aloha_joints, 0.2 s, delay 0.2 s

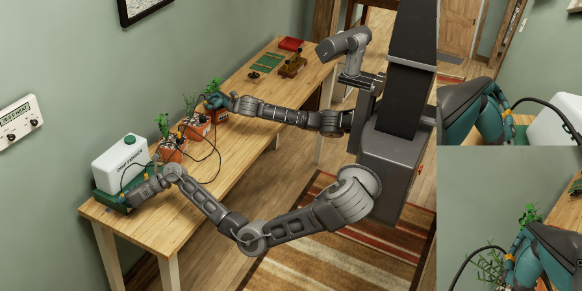R joints 46 19 -39 80 -11 -52 130, 794 -162 153, 80 48 -35, 51 -86 -1, 2, tips 17 35 106, 18 58 108, 6 45 62, -10 44 56. L joints 42 17 -19 69 -27 -69 128, 778 397 89, 83 5 -55, 6 -100 1, 3, tips 16 -34 106, 18 -58 109, 7 -46 62, -10 -44 55. Torso joints 304. Base. Camera -135 1182 1239, 42 -66 -63, -85 -53 -2
[0.741, 0.299, -0.330, 1.200, -0.466, -1.211, 2.228, 0.03, 0.016, -0.034, 0.106, 0.018, -0.058, 0.109, 0.007, -0.046, 0.062, -0.010, -0.044, 0.055, 0.803, 0.340, -0.677, 1.389, -0.198, -0.913, 2.272, 0.02, 0.017, 0.035, 0.106, 0.018, 0.058, 0.108, 0.006, 0.045, 0.062, -0.010, 0.044, 0.056, 0.304, 0.000, 0.000, 0.000]

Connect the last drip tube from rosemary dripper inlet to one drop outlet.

[0.752, 0.246, -0.356, 1.131, -0.557, -1.152, 2.362, 0.00, 0.019, -0.047, 0.099, 0.021, -0.045, 0.101, 0.007, -0.046, 0.062, -0.010, -0.044, 0.055, 0.764, 0.272, -0.686, 1.357, -0.354, -0.865, 2.419, 0.00, 0.019, 0.048, 0.100, 0.021, 0.044, 0.100, 0.006, 0.045, 0.062, -0.010, 0.044, 0.056, 0.304, 0.000, 0.000, 0.000]
